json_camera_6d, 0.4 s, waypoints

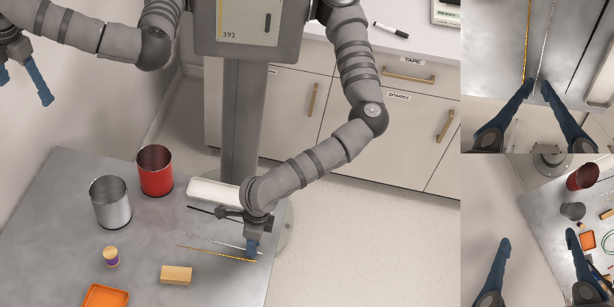R -494 -154 1244, -3 64 77, 88 38 -28, 124. L 60 254 1410, -4 64 77, 24 -74 63, 17. Camera 1267, 3 -64 -77
{"right": {"position": [-0.494, -0.154, 1.244], "rotation": [0.468, -0.672, 0.574, 0.883, 0.379, -0.275], "gripper": 0.124}, "left": {"position": [0.060, 0.254, 1.410], "rotation": [-0.971, -0.206, 0.125, 0.238, -0.743, 0.625], "gripper": 0.017}}

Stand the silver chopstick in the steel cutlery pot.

{"right": {"position": [-0.494, -0.154, 1.244], "rotation": [0.468, -0.672, 0.574, 0.883, 0.380, -0.275], "gripper": 0.124}, "left": {"position": [0.032, 0.247, 1.409], "rotation": [-0.963, -0.227, 0.143, 0.266, -0.736, 0.623], "gripper": 0.000}}
